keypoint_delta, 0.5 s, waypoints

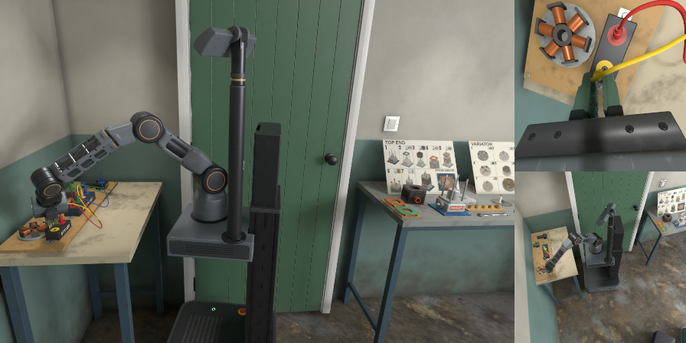R -681 536 994, -30 87 39, 81 2 58, 11. Base. Camera 631, 1 32 95, 100 -5 0

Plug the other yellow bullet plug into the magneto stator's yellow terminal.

R501506500509500509492499497 B500500500
